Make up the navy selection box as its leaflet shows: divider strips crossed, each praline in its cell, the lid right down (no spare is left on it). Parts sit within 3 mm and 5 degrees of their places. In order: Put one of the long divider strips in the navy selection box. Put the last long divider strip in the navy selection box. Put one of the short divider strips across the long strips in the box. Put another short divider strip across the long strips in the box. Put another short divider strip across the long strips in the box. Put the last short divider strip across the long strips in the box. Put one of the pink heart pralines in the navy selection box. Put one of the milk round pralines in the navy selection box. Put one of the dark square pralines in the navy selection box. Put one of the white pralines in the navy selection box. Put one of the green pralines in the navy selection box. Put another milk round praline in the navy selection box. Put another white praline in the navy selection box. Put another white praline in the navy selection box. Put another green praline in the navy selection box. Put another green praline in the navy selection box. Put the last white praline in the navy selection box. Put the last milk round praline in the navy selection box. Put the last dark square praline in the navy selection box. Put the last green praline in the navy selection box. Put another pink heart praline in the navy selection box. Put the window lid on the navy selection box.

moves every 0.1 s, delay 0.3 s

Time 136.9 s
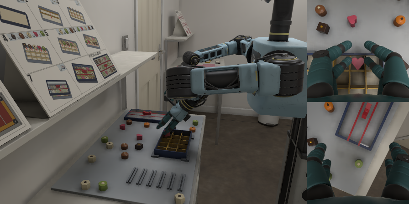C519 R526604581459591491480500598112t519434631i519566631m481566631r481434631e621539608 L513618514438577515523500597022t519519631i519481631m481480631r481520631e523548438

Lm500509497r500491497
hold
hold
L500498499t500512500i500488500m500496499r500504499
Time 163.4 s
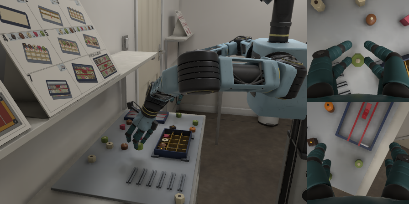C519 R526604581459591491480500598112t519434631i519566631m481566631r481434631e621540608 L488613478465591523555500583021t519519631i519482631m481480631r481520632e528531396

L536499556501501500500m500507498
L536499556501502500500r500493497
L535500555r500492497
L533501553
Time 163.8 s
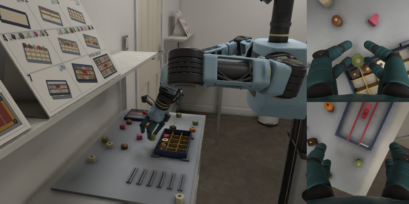C519 R526604581459591491480500598112t519434631i519566631m481566631r481434631e621540608 L500613498465591523556501583021t519519631i519482631m481480631r481520632e523532413

L530502547m500508498
L523505535501501500500
L516507523r500492498
L509506511
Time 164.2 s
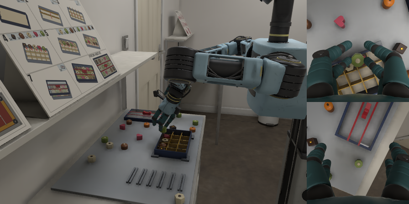C519 R526604581459591491480500598112t519434631i519566631m481566631r481434631e621540608 L511614517465591524557501582021t519519631i519482631m481480631r481520631e522534431

Lm500509498r500491498
L501501500
Lm500509497r500491497
hold
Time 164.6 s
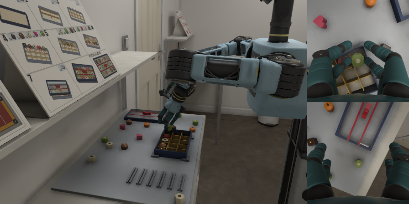C519 R526604581459591491480500598112t519434631i519566631m481566631r481434631e621540608 L516616525466591524558500581021t519519631i519482631m481480631r481520631e524537442

Lm500510497
Lr500490497
L501499498m500510497
L500499497
hold
Lm500511497
hold
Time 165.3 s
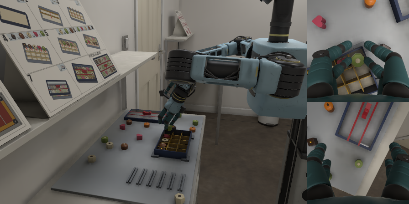C519 R526604581459591491480500598112t519434631i519566631m481566631r481434631e621540608 L516616525466591525558500581021t519519631i519482631m481480631r481520631e524537442

Lr500489496
Lm500511496
L501501499
L502504499
L502507499m500512496
L501507499501500501500r500488496
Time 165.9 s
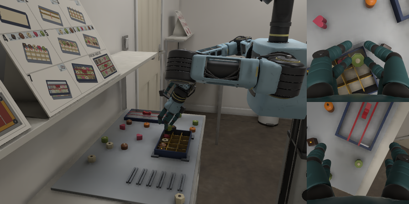C519 R526604581459591491480500598112t519434631i519566631m481566631r481434631e621540608 L516616525466591525558500581021t519519631i519482631m481480631r481519631e523537441

L501506499
hold
hold
hold
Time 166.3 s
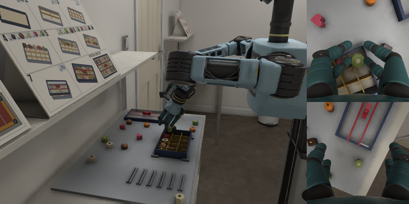C519 R526604581459591491480500598112t519434631i519566631m481566631r481434631e621540608 L516618525466591525558500581021t519519631i519482631m481481631r481520631e524538442

Lr500487496
Lm500513496
Lt500512500i500488500m500500497r500500498
L500497499t500513500i500486500m500496498r500504498
L500494499t500511500i500488500m500494498r500506498
L500490499m500493499r500507499
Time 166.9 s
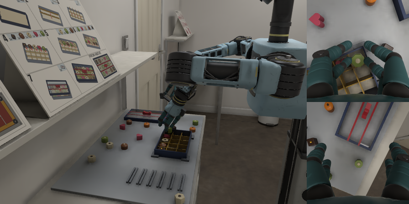C519 R526604581459591491480500598112t519434631i519566631m481566631r481434631e621540608 L516619525465590525558500581021t519519631i519482631m481481631r481519631e524538442

L495489495500500501500m500492501r500508501
L486490490500501501500m500493502r500507502e498491489
L472493482501502502500e496492478
L460496474502503502500m500497501r500503501e495495469
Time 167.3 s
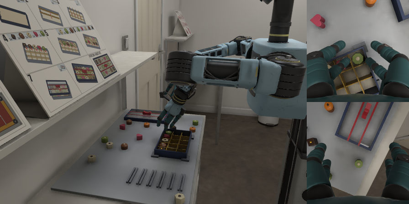C519 R526604581459591491480500598112t519434631i519566631m481566631r481434631e621540608 L516617525465590525558500581046t519531631i519469631m481475629r481525629e523538442

L450498467502504503500e495498463
L444498463502505503500e497497460
L441499462503505504500
L441499462503505504500
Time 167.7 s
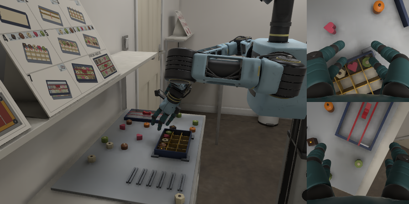C519 R526604581459591491480500598112t519434631i519566631m481566631r481434631e621540608 L508615521464589527560500580048t519532631i519468631m481469631r481531631e522535435

L443501463503504504500
L447503465503504503500
L456506471502503503500
L468510479501503502500
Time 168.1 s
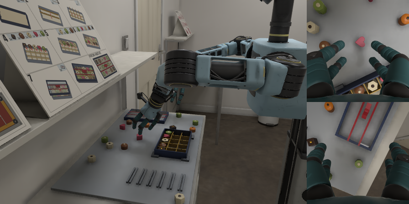C519 R526604581459591491480500598112t519434631i519566631m481566631r481434631e621540608 L489614508463587532565500576048t519532631i519468631m481468631r481532631e522535422

L482510487
L493507493501501501500
hold
hold
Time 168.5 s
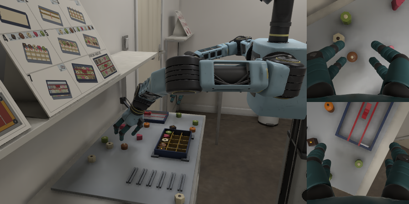C519 R526604581459591491480500598112t519434631i519566631m481566631r481434631e621540608 L472616498462585535568500573048t519532631i519468631m481468631r481532631e522538415

hold
hold
hold
L501500500
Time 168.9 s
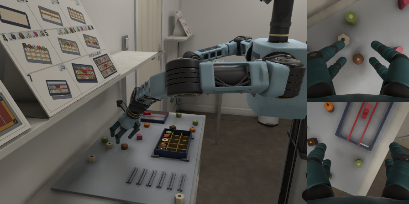C519 R526604581459591491480500598112t519434631i519566631m481566631r481434631e621540608 L470618497461585536569500573048t519532631i519468631m481468631r481532631e522539414

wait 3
L501506499t500495500i500505500m500505500r500495500
L501513499500499500500
L501518499t500495500i500505500m500505500r500495500
L501517499t500499500i500502500m500502500r500498500
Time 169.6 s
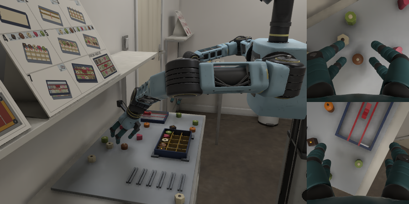C519 R526604581459591491480500598112t519434631i519566631m481566631r481434631e621540608 L470618497461585536569500573048t519532631i519468631m481468631r481532631e522539414

L501512499t500494499i500510498m500510498r500490498
Lt500499500i500501500m500501500r500499500
Lt500494499i500509498m500509498r500491498
Lt500501501i500498501m500498501r500502501
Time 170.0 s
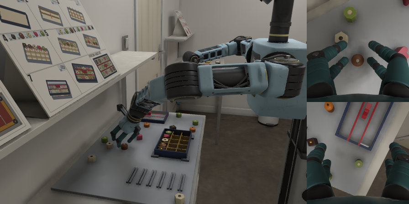C519 R526604581459591491480500598112t519434631i519566631m481566631r481434631e621540608 L470624497461585536568500573038t519527631i519473631m481473631r481527631e522542416

Lt500501500
Lm500496501r500504501
Lt500495500i500504500m500503500r500496500
L501500499t500493498i500510497m500510497r500490497
Lt500496500i500504500m500505500r500495500
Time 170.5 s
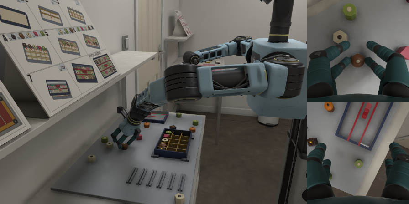C519 R526604581459591491480500598112t519434631i519566631m481566631r481434631e621540608 L470625497461585536568500573031t519524631i519477631m481477631r481523631e522543416

Lt500495498i500510497m500510497r500490497
L502499498t500489496i500518493m500521492r500479492
L501493498t500485494i500523489m500526488r500474488
L503485499500501500500t500492497i500513494m500521491r500479491
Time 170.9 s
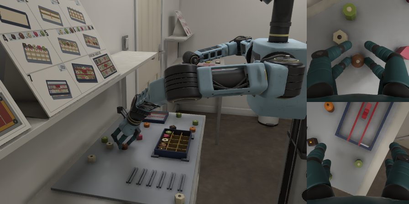C519 R526604581459591491480500598112t519434631i519566631m481566631r481434631e621540608 L470625497461585536568500573021t519519630i519482630m481479631r481521631e522543416

Re498499500 L513477501500504500500t500509504i500485506m500500501r500500501e501484493
L526473502500508500500
L543476504500512500500m500501501
L556483506500516499500r500498500
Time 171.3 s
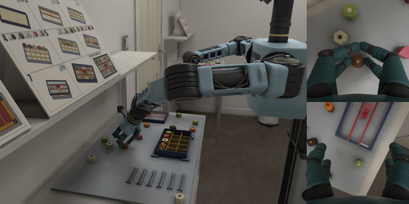C519 R526604581459591491480500598112t519434631i519566631m481566631r481434631e621540608 L470624497461585536568500573000t519509627i519497624m481481630r481519630e522542416

L564490508500518499500m500503500
L567495508500519499500m500503499r500497499e503493490
L568499508500520499500m500504499e502495494
L568500508500520499500r500496499e501496497
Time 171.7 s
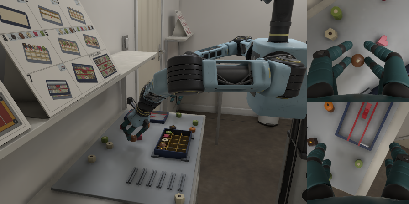C519 R526604581459591491480500598112t519434631i519566631m481566631r481434631e621540608 L483616499465585541576500565020t519518631i519482631m481479632r481521632e523536410

L564501507500519499500m500504499e500498500
L558502506500517500500r500495499
L545505504500513499500m500505498
L532507503500509499500r500495498
